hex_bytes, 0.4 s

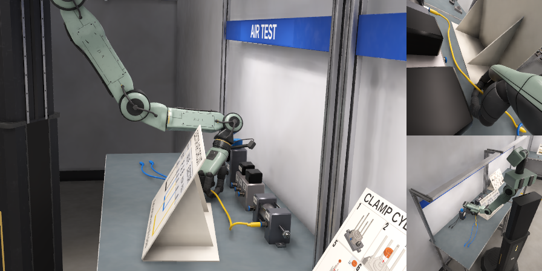R 49 558 1608, 4 100 2, -65 4 -76, 0, tips 22 47 129, 26 60 130, 8 54 76, -14 51 68. Base. Camera 565, 1 21 98, 100 -3 0

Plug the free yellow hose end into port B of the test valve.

9C58DF754A2893788AFFF800800800800800800800800800800800800800800800
